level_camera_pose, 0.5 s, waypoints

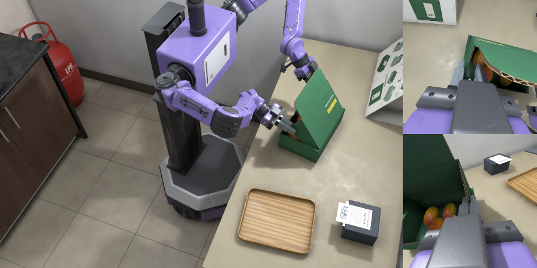R 265 1320 1005, 79 28 -55, -58 2 -82, 6. L 385 1292 1202, 53 77 -35, -53 -3 -85, 28. Base. Camera 2251, -6 79 60, 100 7 0
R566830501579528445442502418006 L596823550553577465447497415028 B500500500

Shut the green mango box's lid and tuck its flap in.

R566830501579527445442502418001 L599816563540576449437482424028
